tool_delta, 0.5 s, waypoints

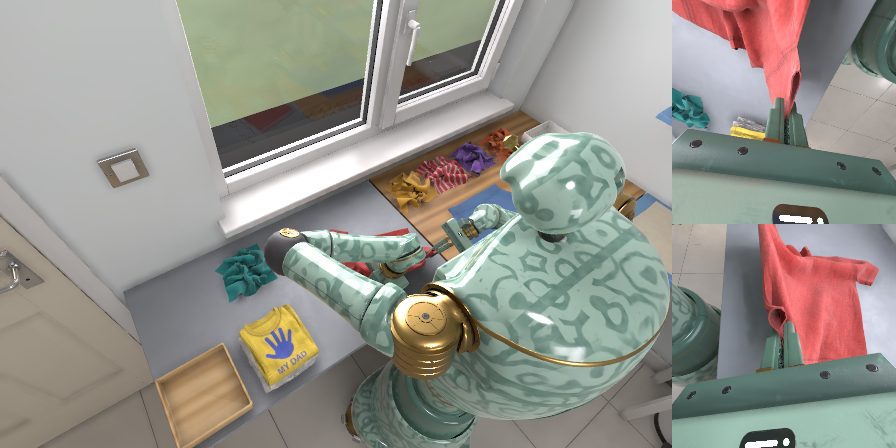R 355 965 641, -77 57 -30, -53 -29 80, 3. L 147 905 473, -25 97 1, 55 15 -82, 3. Base. Camera 1049, 4 79 61, 100 -5 0

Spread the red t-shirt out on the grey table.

R490460508494491492498 L505553539476503505498 B500500500
